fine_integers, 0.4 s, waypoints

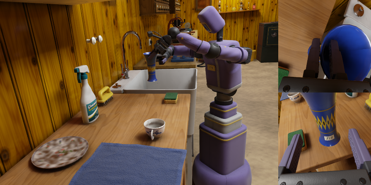R 454 -137 495, 85 51 -15, 51 -86 -4, 68. L 546 -67 549, 55 -52 -66, -46 -84 28, 13. Camera 1198 953 761, -46 -83 -33, -86 51 -9
45393,-13744,49513,-20708,-5260,-17539,6800,54610,-6745,54937,24668,-4761,9657,1334

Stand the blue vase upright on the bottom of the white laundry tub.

52945,-9013,48632,-20697,-5686,-17912,6800,54632,-6738,55028,24589,-4803,9560,15
